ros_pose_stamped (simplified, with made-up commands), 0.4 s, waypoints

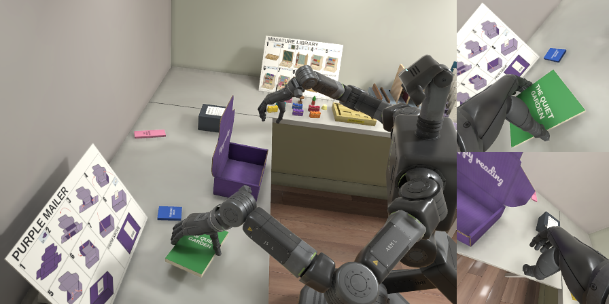R 551 -274 919, 0 0 -100, 100 9 0, 43, tips 15 18 125, 21 76 125, 4 76 125, -13 77 121, -27 79 109. L 604 403 849, 2 0 -100, -99 12 -2, 96, tips 15 17 121, 21 -105 124, 4 -104 126, -12 -104 122, -28 -100 105. Base. Camera 367 1104 1658, 20 -81 -56, -95 -30 9
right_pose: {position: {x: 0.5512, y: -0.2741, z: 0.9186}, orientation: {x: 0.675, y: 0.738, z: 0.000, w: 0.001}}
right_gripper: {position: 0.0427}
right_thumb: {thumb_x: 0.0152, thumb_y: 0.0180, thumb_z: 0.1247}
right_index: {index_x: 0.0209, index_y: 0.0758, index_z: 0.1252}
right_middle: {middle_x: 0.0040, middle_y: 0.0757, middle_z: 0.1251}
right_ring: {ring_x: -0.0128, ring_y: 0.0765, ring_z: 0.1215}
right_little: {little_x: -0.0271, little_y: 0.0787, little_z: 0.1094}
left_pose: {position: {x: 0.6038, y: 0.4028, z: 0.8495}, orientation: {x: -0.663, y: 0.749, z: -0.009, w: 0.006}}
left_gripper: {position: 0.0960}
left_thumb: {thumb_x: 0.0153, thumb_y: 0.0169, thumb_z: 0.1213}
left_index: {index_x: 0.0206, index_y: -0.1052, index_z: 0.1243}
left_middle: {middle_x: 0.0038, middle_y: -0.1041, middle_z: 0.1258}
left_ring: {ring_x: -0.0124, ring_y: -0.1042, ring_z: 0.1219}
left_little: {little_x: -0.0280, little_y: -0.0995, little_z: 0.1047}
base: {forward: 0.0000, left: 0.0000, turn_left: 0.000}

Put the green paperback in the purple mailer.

right_pose: {position: {x: 0.5507, y: -0.2741, z: 0.9184}, orientation: {x: 0.670, y: 0.742, z: -0.001, w: 0.005}}
right_gripper: {position: 0.0425}
right_thumb: {thumb_x: 0.0151, thumb_y: 0.0172, thumb_z: 0.1243}
right_index: {index_x: 0.0209, index_y: 0.0763, index_z: 0.1252}
right_middle: {middle_x: 0.0040, middle_y: 0.0764, middle_z: 0.1252}
right_ring: {ring_x: -0.0128, ring_y: 0.0768, ring_z: 0.1215}
right_little: {little_x: -0.0271, little_y: 0.0790, little_z: 0.1093}
left_pose: {position: {x: 0.5803, y: 0.3114, z: 0.8695}, orientation: {x: -0.660, y: 0.751, z: -0.008, w: 0.006}}
left_gripper: {position: 0.0921}
left_thumb: {thumb_x: 0.0143, thumb_y: -0.0071, thumb_z: 0.1263}
left_index: {index_x: 0.0201, index_y: -0.0957, index_z: 0.1271}
left_middle: {middle_x: 0.0039, middle_y: -0.0986, middle_z: 0.1265}
left_ring: {ring_x: -0.0121, ring_y: -0.1012, ring_z: 0.1226}
left_little: {little_x: -0.0281, little_y: -0.1005, little_z: 0.1045}
base: {forward: 0.0000, left: -0.0001, turn_left: -0.001}
